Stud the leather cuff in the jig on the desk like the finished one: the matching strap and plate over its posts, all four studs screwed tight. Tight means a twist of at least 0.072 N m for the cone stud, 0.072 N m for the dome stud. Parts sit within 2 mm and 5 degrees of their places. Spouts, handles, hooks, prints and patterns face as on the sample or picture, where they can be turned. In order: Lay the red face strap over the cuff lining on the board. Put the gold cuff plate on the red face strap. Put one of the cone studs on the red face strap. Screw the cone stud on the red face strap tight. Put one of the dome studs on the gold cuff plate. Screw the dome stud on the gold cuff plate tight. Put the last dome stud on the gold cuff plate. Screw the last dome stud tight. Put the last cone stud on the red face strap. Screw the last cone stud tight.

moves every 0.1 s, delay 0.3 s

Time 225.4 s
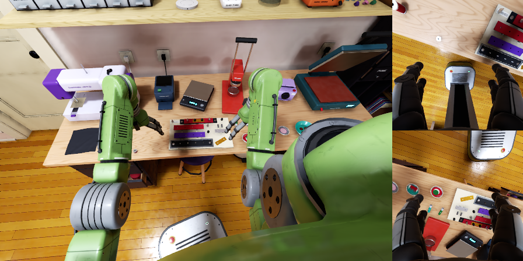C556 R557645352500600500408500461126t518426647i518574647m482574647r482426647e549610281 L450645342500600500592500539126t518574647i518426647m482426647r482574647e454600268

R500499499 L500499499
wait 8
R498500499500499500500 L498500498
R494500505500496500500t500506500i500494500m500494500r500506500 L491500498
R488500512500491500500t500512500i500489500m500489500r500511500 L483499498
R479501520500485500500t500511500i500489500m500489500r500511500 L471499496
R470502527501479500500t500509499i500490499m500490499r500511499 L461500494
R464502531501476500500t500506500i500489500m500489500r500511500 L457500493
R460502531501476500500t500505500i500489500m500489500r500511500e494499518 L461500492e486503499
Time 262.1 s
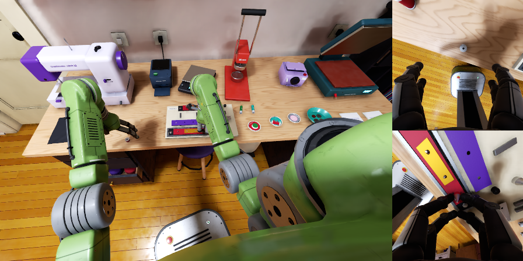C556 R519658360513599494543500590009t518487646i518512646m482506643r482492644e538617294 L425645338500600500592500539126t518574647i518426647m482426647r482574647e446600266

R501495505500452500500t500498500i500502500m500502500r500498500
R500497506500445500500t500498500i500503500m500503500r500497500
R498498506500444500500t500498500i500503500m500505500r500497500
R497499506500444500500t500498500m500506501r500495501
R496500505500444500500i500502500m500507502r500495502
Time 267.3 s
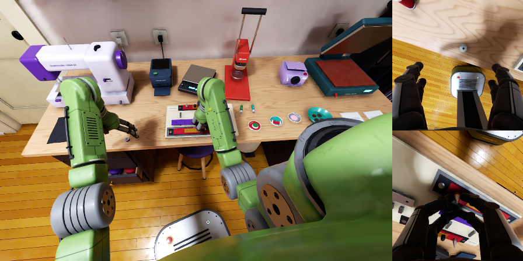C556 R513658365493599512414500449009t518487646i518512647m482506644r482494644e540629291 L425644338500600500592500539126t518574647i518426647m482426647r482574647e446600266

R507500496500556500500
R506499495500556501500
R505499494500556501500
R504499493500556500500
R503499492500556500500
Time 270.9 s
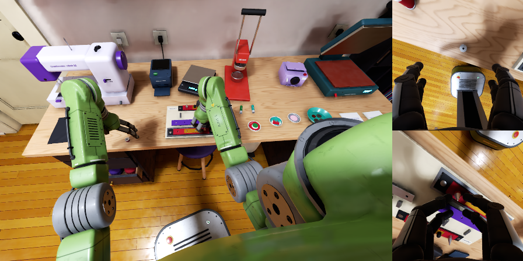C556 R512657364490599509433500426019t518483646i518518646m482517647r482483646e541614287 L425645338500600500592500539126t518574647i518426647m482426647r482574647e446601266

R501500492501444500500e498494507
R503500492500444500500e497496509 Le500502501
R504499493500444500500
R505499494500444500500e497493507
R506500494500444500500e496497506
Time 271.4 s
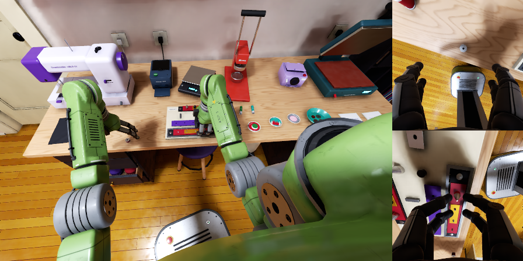C556 R511658360487599496532500405019t518483646i518518646m482517647r482483646e541612290 L425645338500600500592500539126t518574647i518426647m482426647r482574647e446601266

R507500497500444500500e496496505 Le500500501
R507501498501446500500
R506504498500455500500e498497501
R505504499500468500500e498502501
R502502500500483500500e499504501 Le500497500
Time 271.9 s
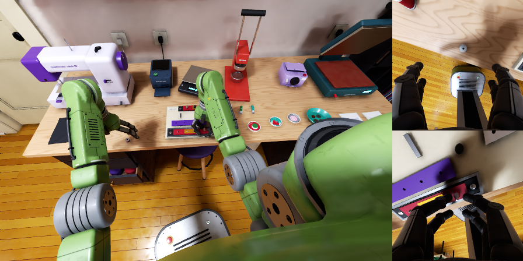C556 R515658357498599486600500491019t518483646i518518646m482517647r482483646e539608293 L425645338500600500592500539126t518574647i518426647m482426647r482574647e446602266

hold
R500499499500499500500
hold
hold
R500500499501501500500t500502500i500498500m500497500r500502500
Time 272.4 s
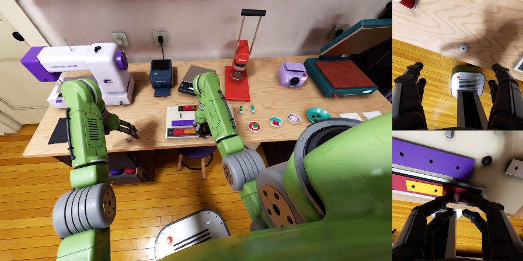C556 R517659357504599487595500531019t518483646i518518646m482517647r482483646e539608293 L425645338500600500592500539126t518574647i518426647m482426647r482574647e446601266

R500499500501502500500t500505500i500496500m500495500r500504500
R499499499500505500500m500495500
R499499499500510500500t501500500i500496500r500504500
R497499499500524500500t500501499i500499500m500498499r500501500
R495499499500538500500t500505498i500495498m500494497r500505498
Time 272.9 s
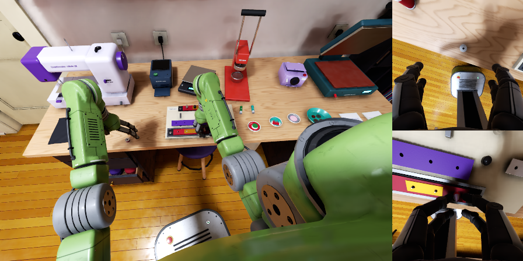C556 R516659357504599487596500529014t518486647i518516646m482514647r482485646e539609293 L425645338500600500592500539126t518574647i518426647m482426647r482574647e446601266

R494500500500548500500t500509497i500490496m500489495r500509496e502508500
R494500501500553500500i500490496e503506498
R494500502500556500500r500506498e503507497
R495500504500556500500
R496500505500556500500t500508497
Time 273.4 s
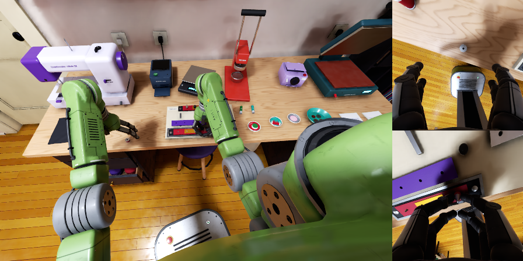C556 R513659358494599488590500457009t518488646i518513646m482505643r482492644e540612293 L425645338500600500592500539126t518574647i518426647m482426647r482574647e446601266

R497500506500556500500
R499500506500557501500
R501499506500557501500
R502499505500556500500
R503500505500556500500
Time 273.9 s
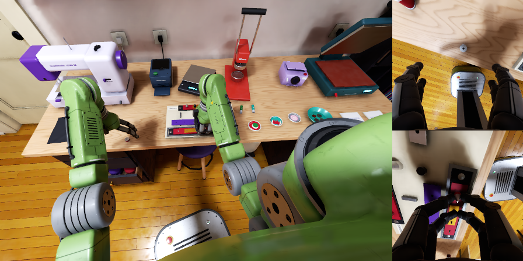C556 R511658361486599500507500400009t518488646i518513646m482505643r482493644e540621292 L425644338500600500592500539126t518574647i518426647m482426647r482574647e446600266

R505500505500556500500
R506500504499556500500
R506500502500557500500
R507499501500556500500e497502500
R507499499500556501500e498495500
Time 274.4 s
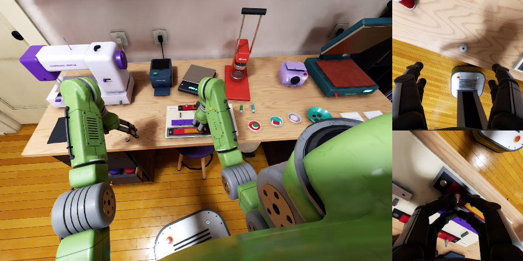C556 R513658365491599511423500437009t518488646i518513646m482505643r482493644e540627291 L425644338500600500592500539126t518574647i518426647m482426647r482574647e446600266

R507500498500556501500
R507500497500556500500
R506499495500556500500
R505500494500556500500
R504500493500556500500
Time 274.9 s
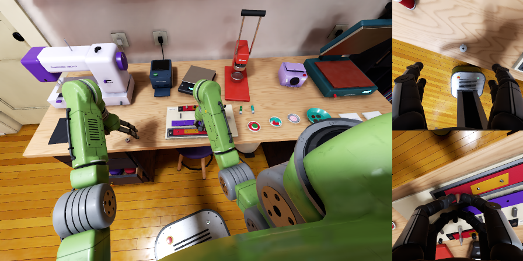C556 R517659365506599513411500546009t518488646i518513646m482505643r482493644e538630292 L425645338500600500592500539126t518574647i518426647m482426647r482574647e446601266

R503499492500556500500
R501499492500556500500
R500499492500556500500
R499500492500555500500
R498499494501548500500
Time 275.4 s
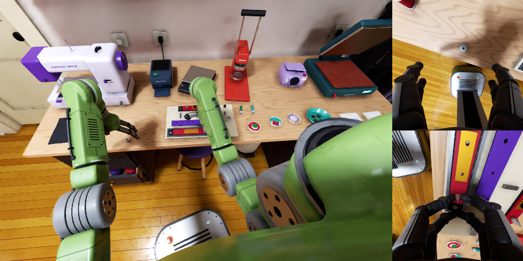C556 R519659362514599502486500599009t518489646i518513646m482505643r482493644e537624293 L425645338500600500592500539126t518574647i518426647m482426647r482574647e446601266

R498499495501537500500
R499500497500521500500
hold
hold
hold
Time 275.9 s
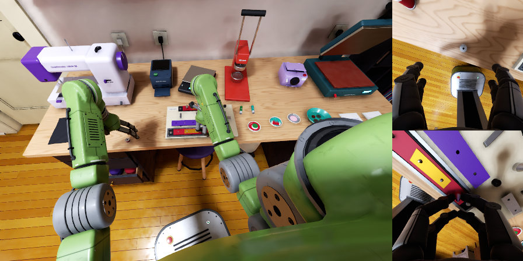C556 R518659358511599491567500575009t518489646i518513646m482505643r482493644e538616294 L425645338500600500592500539126t518574647i518426647m482426647r482574647e446601266

R501498500500494500500t500504498i499495498m500498499r500502499
R502496501500485500500t499500500i500499500m500499500r500501500
R502495503500467500500t500499500i500501500m500501500r500499500
R502495505500451500500t500498500i500502500m500502500r500498500
R502497506500443500500t500497500i500503500m500502500r500497500
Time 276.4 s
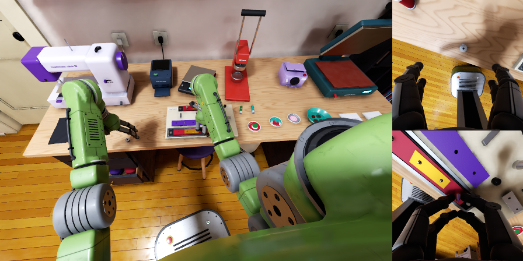C556 R519659359511599491562500578009t518488646i518513646m482505643r482492644e538616294 L425645338500600500592500539126t518574647i518426647m482426647r482574647e446601266

R501498506500441500500t500496500i500504500m500506500r500495500
R499499507500441500500i500502500m500507502r500494501
R497499507500441501500m500508502r500494501
R495500505500441500500i500500501r500496502
R494499504501441500500t501499501
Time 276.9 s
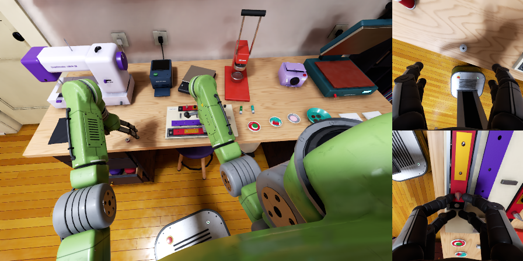C556 R519657363514599504471500596016t518484646i518517646m482510644r482488644e538615291 L425645338500600500592500539126t518574647i518426647m482426647r482574647e446601266

R493499503501442500500m500502501r500498501
R493500501500442500500
R493500499500441500500
R493499497500441500500e502501500
R494499496500441500500e501502503
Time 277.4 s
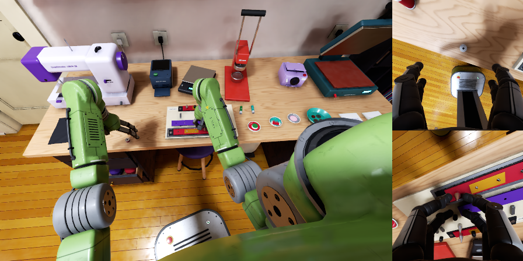C556 R515657366501599514400500506019t519482647i518517647m482517646r482483646e540615287 L425645338500600500592500539126t518574647i518426647m482426647r482574647e446601266

R494500495500441500500e501500504
R495499494500441500500e500499506
R497499492500441500500e500498507
R498499491500441500500e499494507 Le500501501
R500499492501441500500e498493507 Le500502501
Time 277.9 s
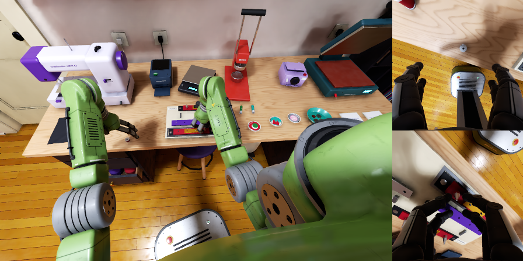C556 R511657364488599507451500413019t519482647i518517647m482517646r482482646e541614288 L425645338500600500592500539126t518574647i518426647m482426647r482574647e446601266

R502500492501441500500
R503500492500441500500e497494508
R504499493500441500500e498500507 Le500497500
R506499494500441500500
R507500496500441499500e496491505
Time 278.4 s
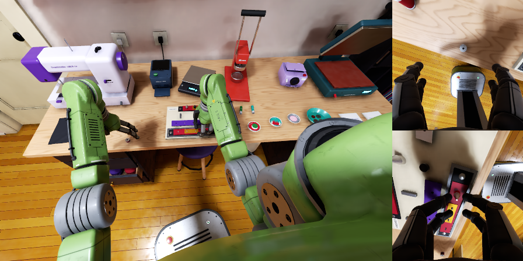C556 R511658359488599494546500411019t519482647i518517647m482517646r482482646e541611290 L425645338500600500592500539126t518574647i518426647m482426647r482574647e446602266

R507501497500442500500e496497504
R506503498500448500500e497498502 Le500501501
R506504499500458500500
R504503499500476500500
R501500499500492500500
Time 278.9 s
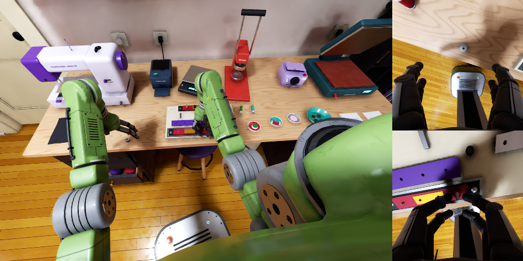C556 R515658357500599486600500500019t519482647i518517647m482517646r482482646e539609293 L425645338500600500592500539126t518574647i518426647m482426647r482574647e446601266

hold
hold
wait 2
Rt500506499i500495499m500496500r500505500
R500500499501502500500i500495499
R500500499501505500500t500505500i500495500m500495500
